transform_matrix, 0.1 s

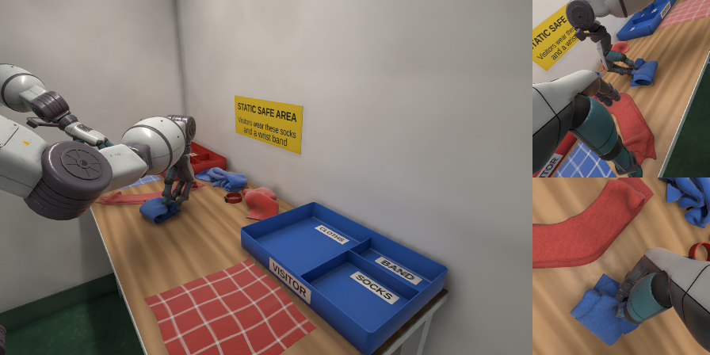R 623 36 45, -60 -28 -74, 67 31 -67, 1, tips 22 45 154, 29 67 155, 5 65 154. L 450 253 131, 7 -5 -100, -82 57 -8, 119, tips 21 14 152, 30 -130 153, 6 -130 154. Base. Camera 382 -884 477, 54 76 -36, 82 -57 1
right matrix: -0.423 0.674 -0.605 0.623 0.906 0.314 -0.284 0.036 -0.001 -0.668 -0.744 0.045; gripper: 0.001; thumb: 0.022 0.045 0.154; index: 0.029 0.067 0.155; middle: 0.005 0.065 0.154
left matrix: -0.571 -0.818 0.067 0.450 -0.821 0.569 -0.048 0.253 0.001 -0.083 -0.997 0.131; gripper: 0.119; thumb: 0.021 0.014 0.152; index: 0.030 -0.130 0.153; middle: 0.006 -0.130 0.154
base: 0.000 0.000 0.000

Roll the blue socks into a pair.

right matrix: -0.424 0.674 -0.605 0.624 0.906 0.315 -0.284 0.037 -0.001 -0.669 -0.744 0.045; gripper: 0.000; thumb: 0.025 0.080 0.139; index: 0.029 0.044 0.145; middle: 0.006 0.054 0.149
left thumb: 0.021 0.013 0.152; middle: 0.006 -0.130 0.155
